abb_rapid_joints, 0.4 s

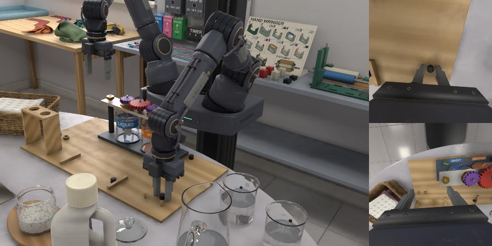R joints 10 11 24 111 -26 66 26, 383 -201 972, 0 0 -100, 0 100 0, 85. L joints 2 56 -9 76 -17 48 5, 572 256 754, 0 0 -100, 0 100 0, 29. Torso joints 462. Base. Camera 1292 822 1385, -75 -52 -41, -59 81 5
T_ROB_R: MoveAbsJ [10.4,10.8,24.2,111.1,-26.3,66.2,25.7], vmax, fine, tool0;
T_ROB_R: g_MoveTo 84.8;
T_ROB_L: MoveAbsJ [2.1,55.7,-8.5,75.6,-17.3,47.6,4.6], vmax, fine, tool0;
T_ROB_L: g_MoveTo 29.4;
Set_torso [461.6];
Set_base [0.0,0.0,0.0];

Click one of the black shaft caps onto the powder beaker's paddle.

T_ROB_L: MoveAbsJ [2.1,55.9,-8.5,75.4,-17.2,47.7,4.5], vmax, fine, tool0;
T_ROB_L: g_MoveTo 0.3;
Set_base [0.1,-0.2,0.0];
